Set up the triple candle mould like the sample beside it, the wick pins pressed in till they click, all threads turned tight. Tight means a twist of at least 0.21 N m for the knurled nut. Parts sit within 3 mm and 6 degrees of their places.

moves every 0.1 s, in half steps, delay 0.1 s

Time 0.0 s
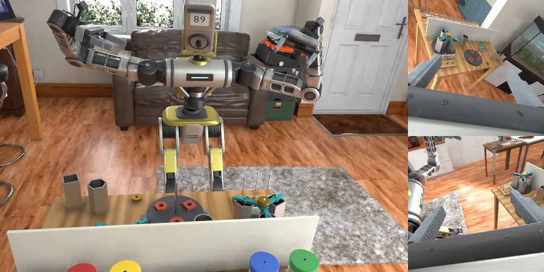C527 R428564534595529485487491401110e367591600 L575565535449534421414471543110e621614598

hold
B502500495
B509500484
B518500468
L499502494 B526499452
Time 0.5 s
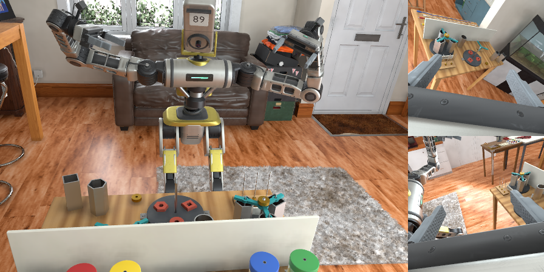C527 R424564534593529479481491402110e367591602 L570565525444534424417471548110e620614589

R498502498 B532498440
B536497433
R498500500 L498500498 B538498430
B538498430
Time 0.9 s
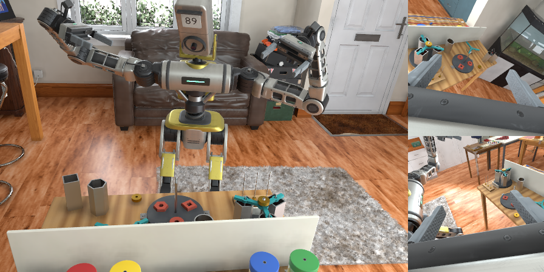C527 R408564534587529461462491408110e366591612 L550565496430534437429471564110e612614551

B535498436
B529498446
B522499459
B513499473
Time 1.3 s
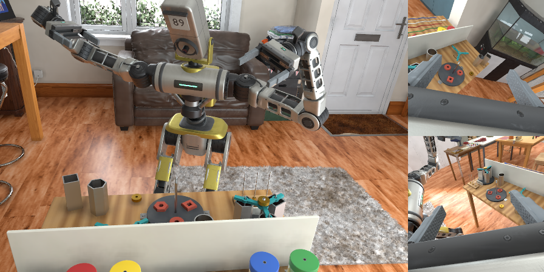C527 R397564536581529449449491414110e367591620 L532566478422534448438471573110e600614519

R502500500 L503498503 B506500491
R502500500 L503498505 B509500510
B522501530
L503504493 B538502547
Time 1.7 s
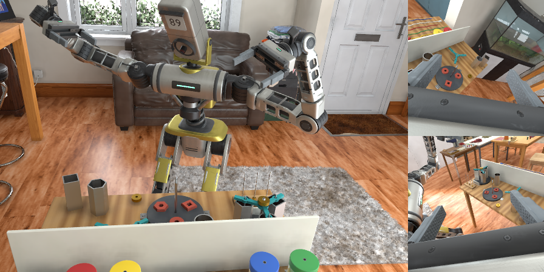C527 R398564526583529452452491413110e365591612 L535565474424534445436471571110e600614516

R500502492 B548502558
R503500495 L503502497 B552502563
B550503560
B542502551
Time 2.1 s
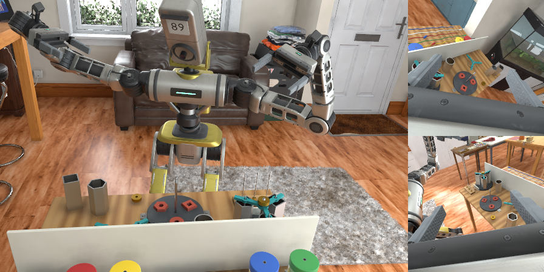C527 R406564492590529466467492406110e360592569 L550565463434534433425471560110e608614516

B529501536
L497498505 B514501518
R497498507
L498498502
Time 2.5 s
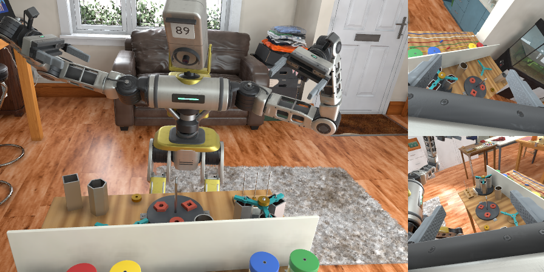C527 R412564478592529472474492404110e360592552 L557566459438534429421471554110e611614516

hold
hold
hold
hold
R511500485504500489460 L494520501508502492460
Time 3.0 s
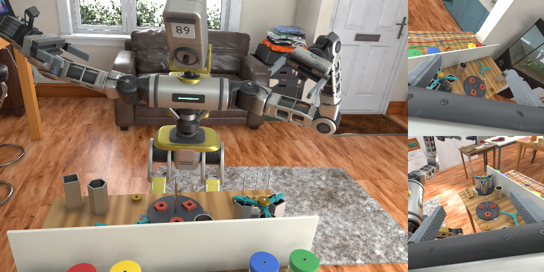C527 R412564479592529472473491404110e360591553 L557565459438534429421471555110e611614516

R526500468507502478460 L488546503517502484460
R541502446513504466461 L480576502527500475460
R555504432519506457500 L477596505536498469460
R562518419530510459500 L473610506539494465460
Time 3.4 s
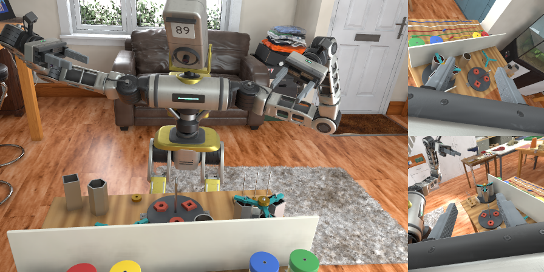C527 R420565469595510471471507405066e359597546 L553580460446556438417475550039e611612516

R561532415540512467500 L469614507539490465487e494488483
R551548419549518483500 L466616505537484465500e491484479
R543560427553522500500 L466614505536480467500e491478477
R530568442553526517500 L467612509535478472500e488476474
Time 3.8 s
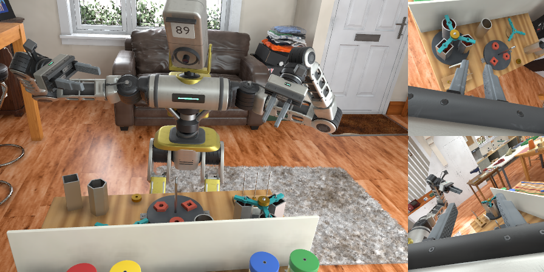C527 R430572454593505464465538414066e360610529 L547602461466580451408484537026e609609511

R519574457552528529500 L465608510535474474500
R506574472545528537500 L465600508532474477500
R497572478542530540500 L468590505529476481500
R489570486538532543500 L479568505522480487500
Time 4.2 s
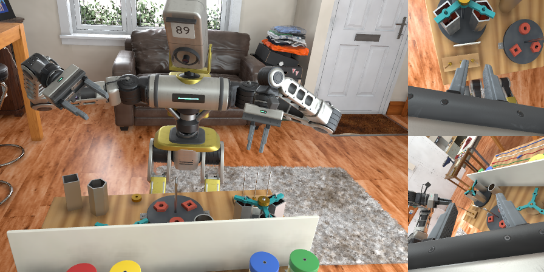C527 R433588446580539454440553440066e363610520 L540624463490594468402496517026e602609501

R486566493537534545500 L485544505514486491500
R483564498533534546500 L493520504
R480560500531534546500
R476558503529534547500
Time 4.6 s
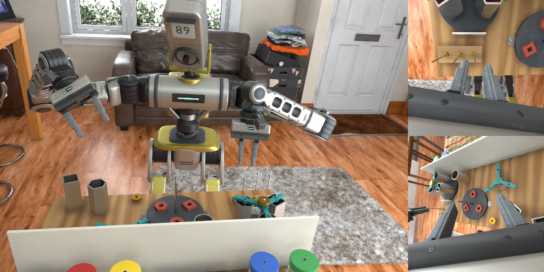C527 R430602444550573453413541471066e366607511 L537632464498597476400500508026e599611497

R475556506527536547500
R477550507524534544500 Le519438520
R479542509519530539500e523478466
R483532508515522529500e515476482 Le521440520
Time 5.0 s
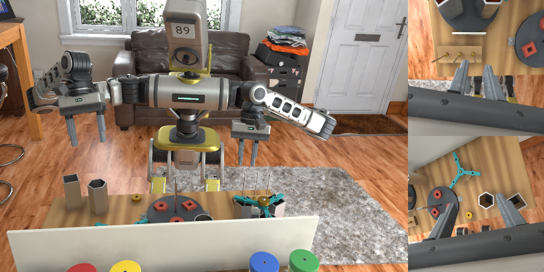C527 R425613445512591461401513500066e372603502 L537632464498597476400500508026e599611498

R487522507511514520500e506478492
Re503488497
R498502500502502502500
R500500500
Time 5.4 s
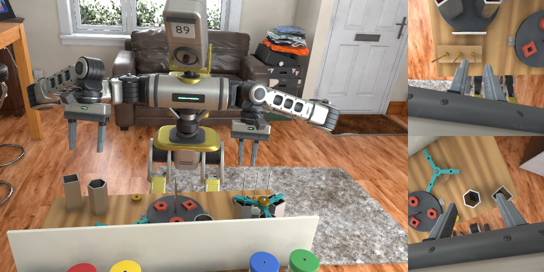C527 R423617446497594466400500510066e373600501 L537632464498597476400500508026e602604500

R500500500500500500500
L500504500
L502516500
L502532498
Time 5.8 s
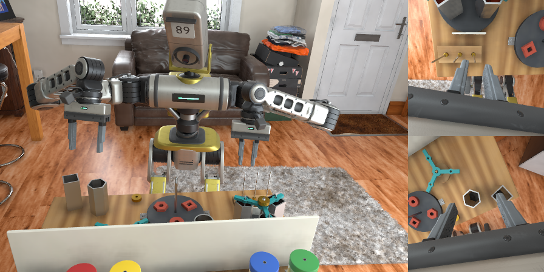C527 R423617446497594466400500510066e373600501 L537632464498597476400500508026e602605500

L502548498
L500558500
L500550502
L500534502
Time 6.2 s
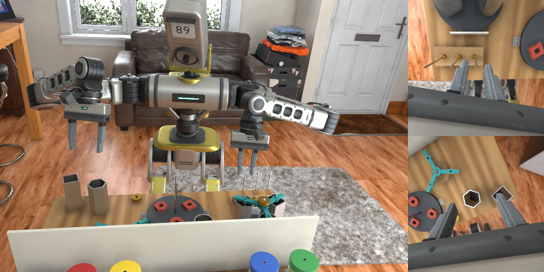C527 R423617446497594466400500510066e373600501 L537643463498597476400500508026e603609502

L500516500
L500506500
hold
L500500500500500500474
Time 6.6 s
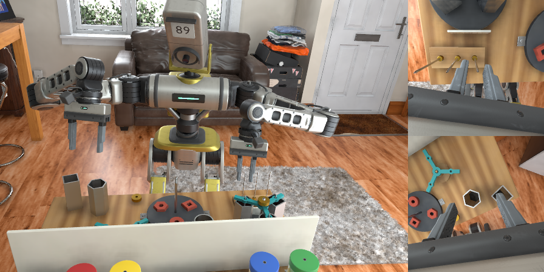C527 R423617446497594466400500510066e373600501 L537646464498597476400500508026e604610503

hold
hold
hold
L500496500
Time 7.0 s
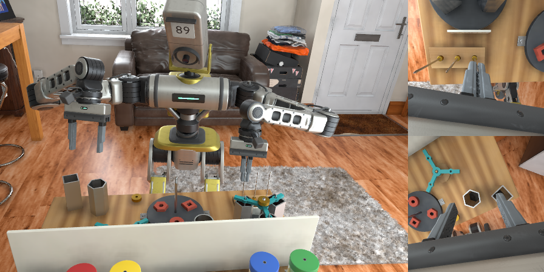C527 R423617446497594466400500510066e373600501 L537646463498597476400500508002e604610503

L500482500
L494468499
L469462501500506500500e477478470
L441466503502514500500e460478451
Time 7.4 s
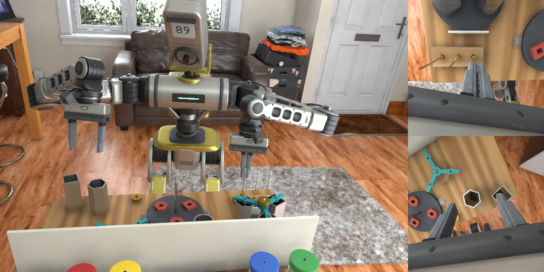C527 R423617446497594466400500510066e373600501 L535640463497597476400500510002e601608500

R500500500 L415480505502520500500e441486437
L400494504500524500500e426488435
L394500501498526500500e420496436
L392500493498526502500e413498442
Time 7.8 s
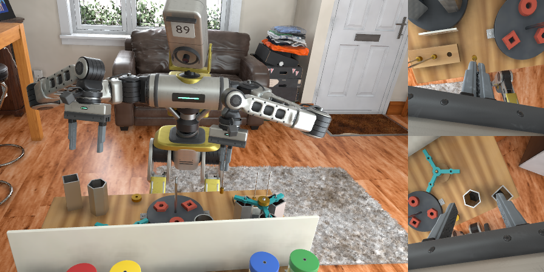C527 R423617446497594466400500510066e373600501 L512638464493597477404500529002e587605486

L394500485500526502500e413492450
L396502474500526500500e410492457
L400504465500524500500
L403502458498524502500
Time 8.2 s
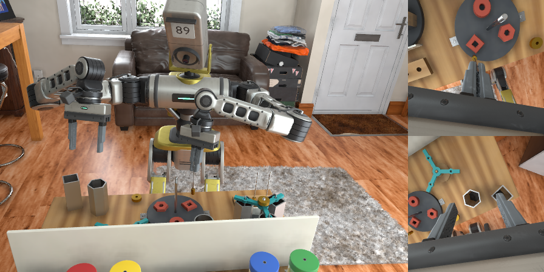C527 R423617446497594466400500510066e373600500 L493638459490597479410500544002e567604477

L413502458498524502500
L426502461498520502500
L446502471500514500500
L465500481500510500500
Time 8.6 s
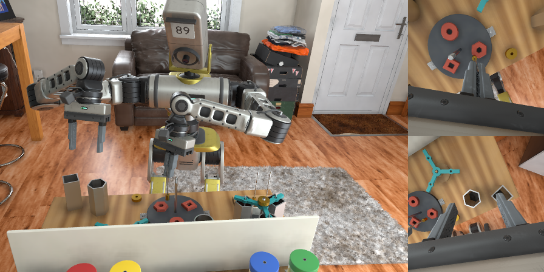C527 R423617446497594466400500510066e373600500 L476639452487597481417500556002e553603473

L483500489
hold
hold
hold
hold
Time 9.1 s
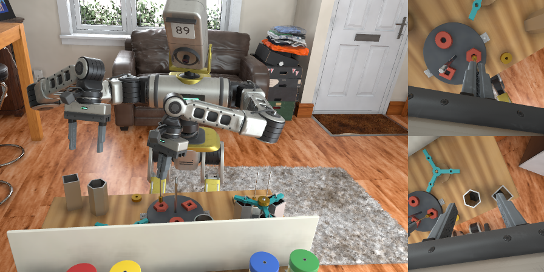C527 R423617446497594466400500510066e373600500 L474639451486597481419500558002e551603473

L502510500
L502520500500500502500
L500524500
L500522502
L500520502
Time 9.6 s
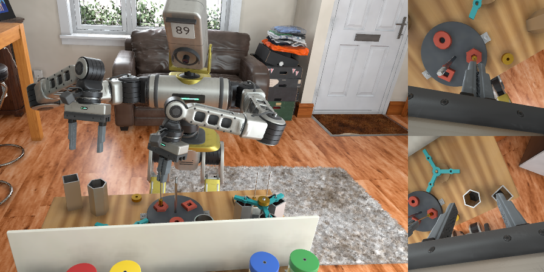C527 R423617446497594466400500510066e373600500 L474643450485597481419499558002e552606473

L500526502
L500532500
L500536500
L500534500
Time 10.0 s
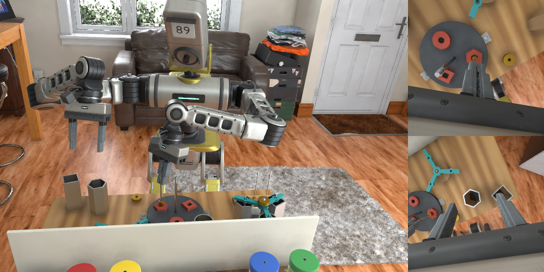C527 R423617447497594466400500510066e373600501 L475645451485597480419499558002e553607473

L500526500
L500518500
L500506502
L500500502
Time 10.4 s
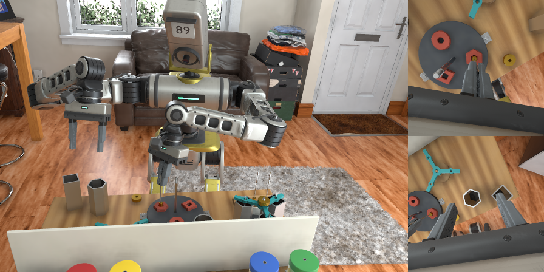C527 R423617447497594466400500510066e373601501 L474645451485597479419499558002e553607473

L500496502
hold
hold
L501494504502500500518
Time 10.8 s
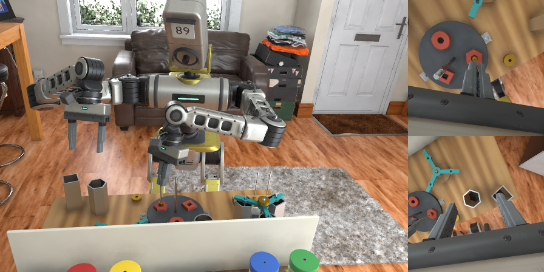C527 R423617446497594466400500510066e373600500 L474645450485597480419499558002e552606473

hold
hold
hold
L500498498
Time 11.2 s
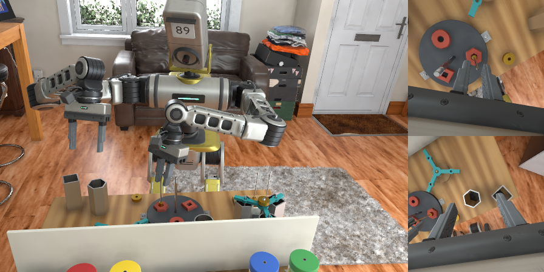C527 R423617446497594466400500510066e373600500 L475644451485597481419499558020e552606473

L500484500
L502464500500500500506
L513440501500498500500
L528426506500492500500
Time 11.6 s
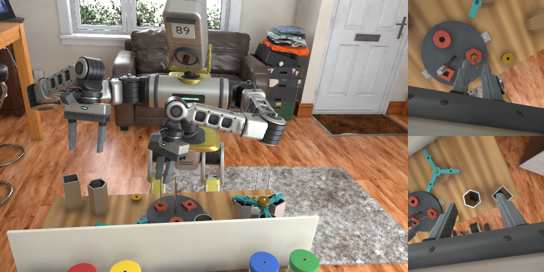C527 R423617446497594466400500510066e373600500 L476637451485597481418499558026e552602473

L558434512500484500500
L585456516500478498500e569468517
L602478518500474498500e590470527
L607494521502472500500
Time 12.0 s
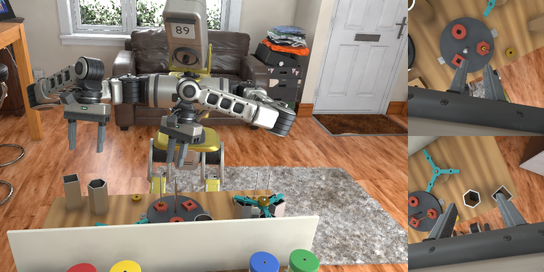C527 R423617446497594466400500510066e373600500 L489626453488597479412500547026e566595477

L610506523502470500500
L610512523502470500500
L607514521500472500500
L607514521502472498500
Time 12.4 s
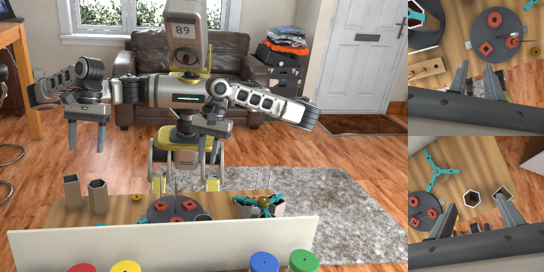C527 R423617446497594466400500510066e373600501 L515628458493597477403499525026e586597486

L609514521502472498500
L607514521500472500500
L599514521500474500500
L586512518502478498500
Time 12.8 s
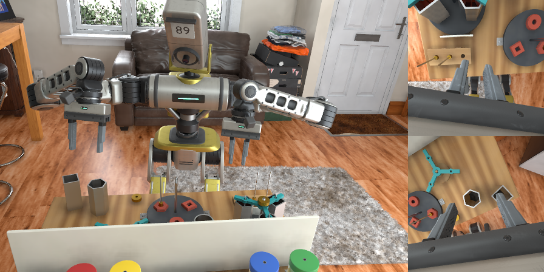C527 R423617446497594466400500510066e373600501 L537631463498597476400499505026e602601501

L562508513502484498500
L541504509500488500500
L521502503500494500500
hold
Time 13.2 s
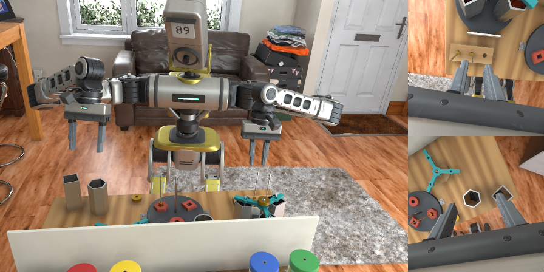C527 R423617446497594466400500510066e373600500 L547632465500597476400499496026e608602509

hold
hold
L500516500
L500534500
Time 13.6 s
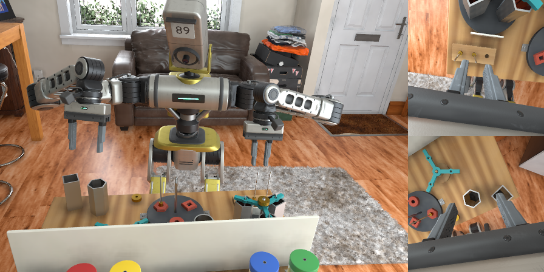C527 R423617446497594466400500510066e373600500 L547632465501597476400500496026e608603509

L500550500
L498554500e504512509
L498548500
L500534500
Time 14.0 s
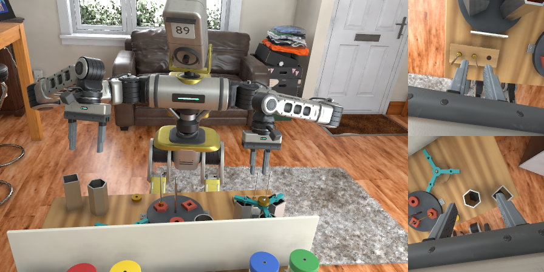C527 R423617446497594466400500510066e373600500 L547643465501597476400500496026e609606511

L500518500
hold
hold
L500500500500500500474
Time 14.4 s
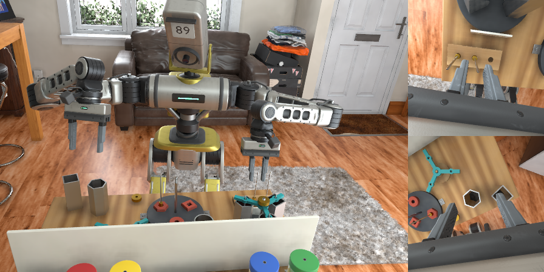C527 R423617446497594466400500510066e373600500 L547646465501597476400500496026e609607511

hold
hold
hold
L500496500
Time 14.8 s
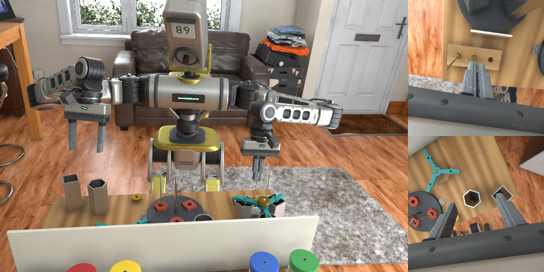C527 R423617446497594466400500510066e373600500 L547646465501597476400500496002e609607511

L500482500
L496462499
L479444488500504500500
L460440478500510500500
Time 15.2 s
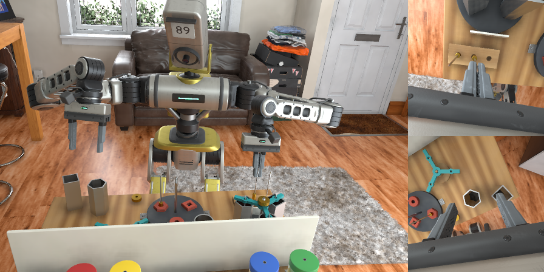C527 R423617446497594466400500510066e373600500 L546639464500597476400499497002e608604508

L432462464500518500500
L411488452500522500500
L402506446500524500500
L400510447498524500500
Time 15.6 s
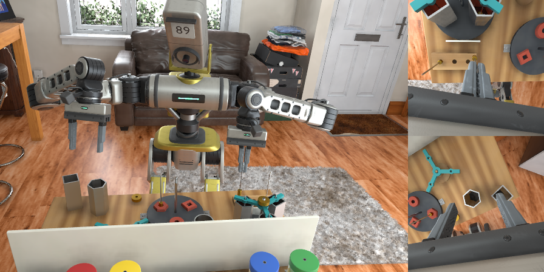C527 R423617446497594466400500510066e373600500 L528634455497597477401500512002e594602492

L400512449498524500500
L400512449498524500500
L400514447500524500500e413494452
L402512448500524500500
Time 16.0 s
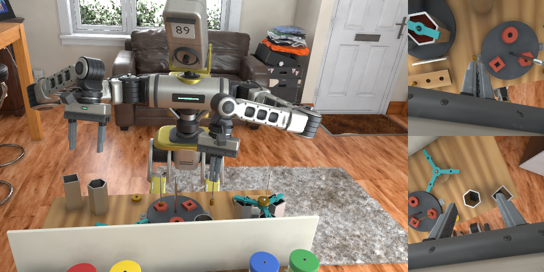C527 R423617446497594466400500510066e373600500 L507637444493597478404500529002e576602480

L409510451498522500500
L421508456498520502500
L442508468498514502500
L462506478498510500500
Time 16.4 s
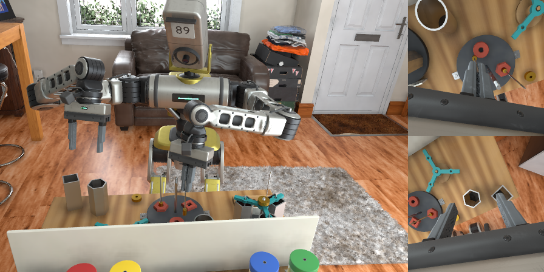C527 R423617446497594466400500510066e373600500 L489639435490597479410500543002e560601475

L483502487
hold
hold
hold
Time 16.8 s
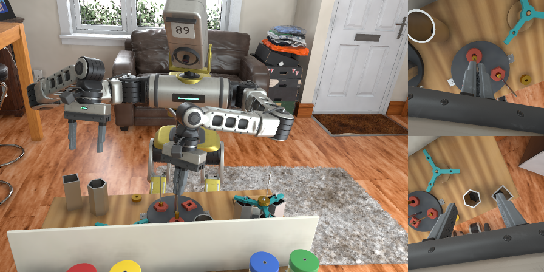C527 R423617446497594466400500510066e373600500 L488639434490597479410500544002e558601474

L500510500
L498518500498500502500
L500522500
L500522502500500500500
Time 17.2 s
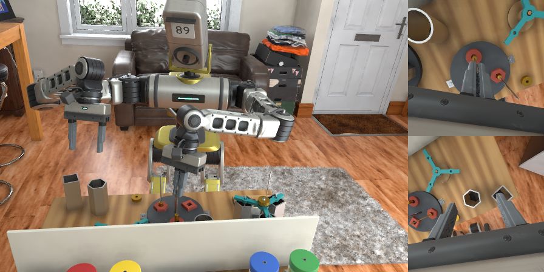C527 R423617446497594466400500510066e373600500 L488643434489597478410500544002e559603474

L500522502
L500524500
L500532500
L500538500
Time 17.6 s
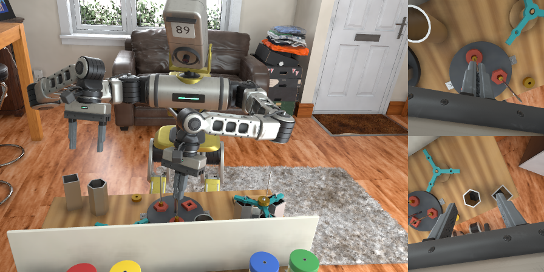C527 R423617447497594466400500510066e373600501 L488644434489597477410500544002e559604474

hold
hold
L502518502
L502506502
L502500502
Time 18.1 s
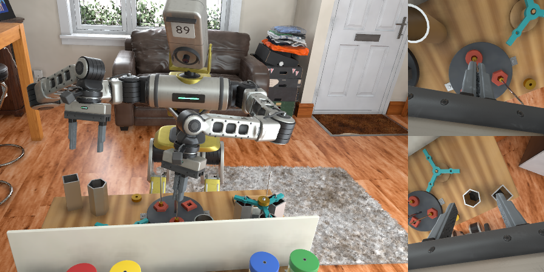C527 R423617447497594466400500510066e373600501 L488645434489596476410500544002e559605474

L500496502
hold
L501494504
hold
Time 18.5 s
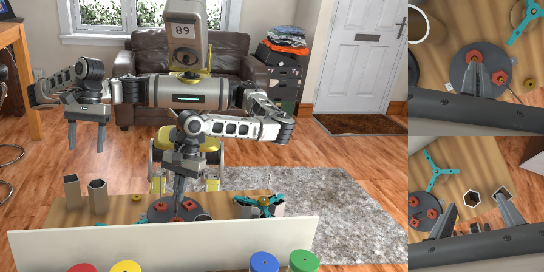C527 R423617446497594466400500510066e373600500 L488645434489597477410500544002e559604474

hold
L500494502502500500518
hold
L500498502
hold
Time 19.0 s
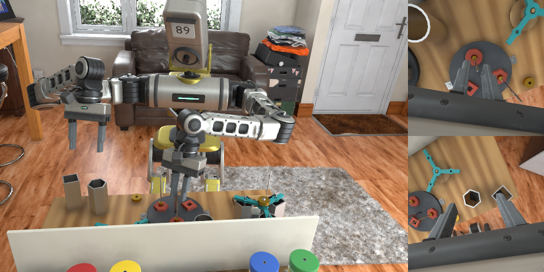C527 R423617446497594466400500510066e373600500 L488644434489597478410500544020e559604474

L500498500
L502482500
L502462500500500500506
L512438506500496500500
L528424514500492500500
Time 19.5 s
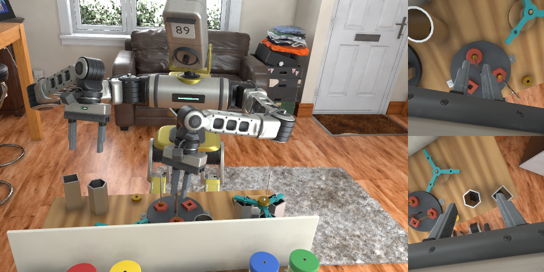C527 R423617446497594466400500510066e373600500 L488639434489597478410500544026e559600474

L557434526500486500500
L583458539502480500500
L598482546502474500500
L603494547502474500500
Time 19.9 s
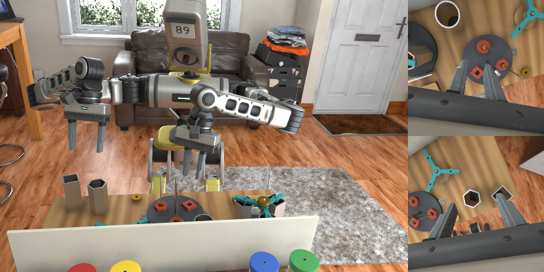C527 R423617446497594466400500510066e373600501 L502626440492597477406500533026e572596479

L603506549502474500500
L603512549502474500500e591498558
L603514549502472500500e587490567
L601514549502472500500
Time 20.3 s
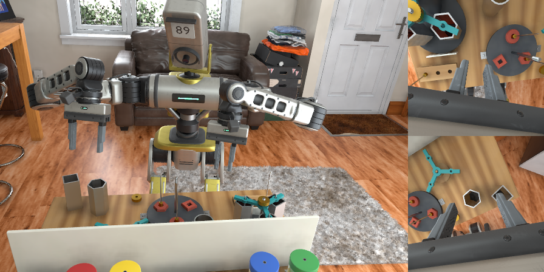C527 R423617446497594466400500510066e373600501 L524627450496597476401499514026e592596491

L601516549502474500500
L601516547502474500500
L594512545502476500500
L583510539502480500500
